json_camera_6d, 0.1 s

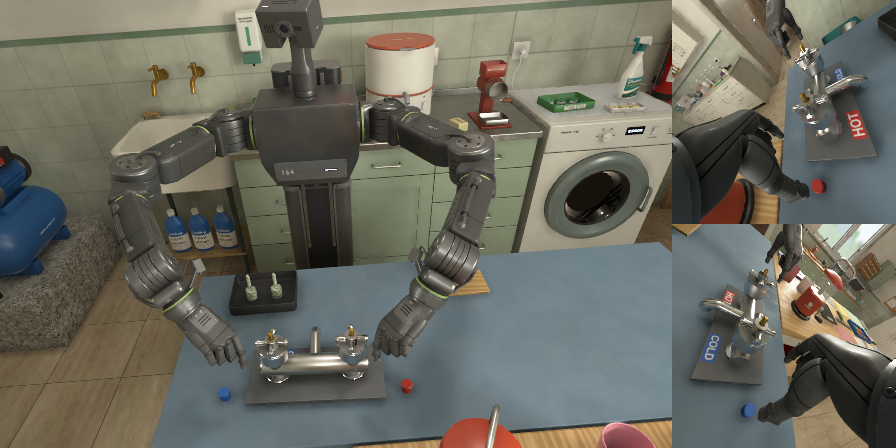R -199 239 754, 5 81 58, 87 25 -42, 45, tips 13 0 105, 13 78 105, 5 36 61, -8 34 52, -18 34 48. L 107 223 748, 5 81 58, 86 -33 39, 46, tips 12 1 104, 12 -79 105, 5 -37 62, -8 -34 53, -18 -33 48. Base. Camera 735, -6 -82 -57
{"right": {"position": [-0.199, 0.239, 0.754], "rotation": [0.486, -0.526, 0.698, 0.872, 0.245, -0.423], "gripper": 0.045, "thumb": [0.013, 0.000, 0.105], "index": [0.013, 0.078, 0.105], "middle": [0.005, 0.036, 0.061], "ring": [-0.008, 0.034, 0.052], "little": [-0.018, 0.034, 0.048]}, "left": {"position": [0.107, 0.223, 0.748], "rotation": [-0.510, -0.475, 0.717, 0.859, -0.334, 0.389], "gripper": 0.046, "thumb": [0.012, 0.001, 0.104], "index": [0.012, -0.079, 0.105], "middle": [0.005, -0.037, 0.062], "ring": [-0.008, -0.034, 0.053], "little": [-0.018, -0.033, 0.048]}, "base": [0.000, 0.000, 0.000]}

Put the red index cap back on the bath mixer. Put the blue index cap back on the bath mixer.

{"right": {"position": [-0.219, 0.284, 0.775], "rotation": [0.680, -0.449, 0.580, 0.732, 0.359, -0.579], "gripper": 0.045, "thumb": [0.013, 0.000, 0.105], "index": [0.013, 0.079, 0.105], "middle": [0.005, 0.036, 0.062], "ring": [-0.008, 0.034, 0.054], "little": [-0.018, 0.033, 0.048]}, "left": {"position": [0.132, 0.265, 0.767], "rotation": [-0.699, -0.378, 0.607, 0.713, -0.432, 0.552], "gripper": 0.046, "thumb": [0.012, 0.001, 0.104], "index": [0.013, -0.079, 0.105], "middle": [0.005, -0.037, 0.063], "ring": [-0.008, -0.034, 0.054], "little": [-0.018, -0.033, 0.049]}, "base": [0.000, 0.000, 0.000]}
